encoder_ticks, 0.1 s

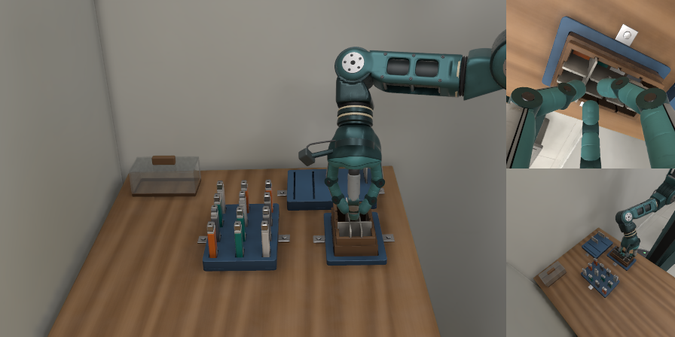R joints -30 3 88 39 -97 82, 307 211 82, 0 0 -100, 65 -76 0, 16, tips 0 -15 152, 15 8 154, -15 8 154. Torso joints 830. Base. Camera -398 1017 686, 69 -57 -44, -66 -75 -6
1707,2081,3044,2496,945,2985,16,0,-15,152,15,8,154,-15,8,154,830,0,0,2048

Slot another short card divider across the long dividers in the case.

1787,2082,3050,2501,994,3058,14,0,-15,152,14,8,153,-13,7,152,831,0,0,2048
